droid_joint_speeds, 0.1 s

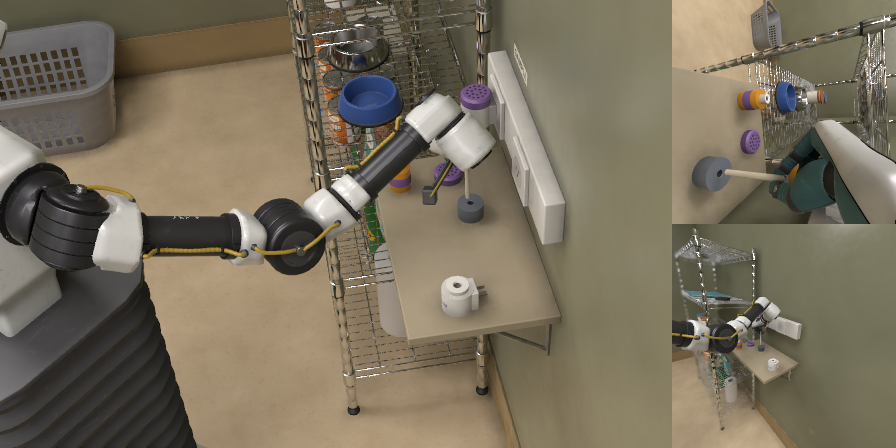R joints 56 27 56 58 -84 -103, 675 -386 133, 58 -9 -81, 15 99 0, 0, tips 15 33 125, 17 51 125, 6 44 67, -10 41 60, -22 40 54. Torso joints 354. Base. Camera -526 -1239 1457, 50 50 -70, 63 -77 -9

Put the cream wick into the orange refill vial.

[-0.44, -0.19, 1.05, -0.51, 0.10, 1.07, 1.00, 0.000, 0.000, 0.000, 0.000, 0.000, 0.000, 0.000, 0.000, 0.000, 0.000, 0.000, 0.000, 0.000, 0.000, 0.000, 0.000, 0.000, 0.000, 0.00]
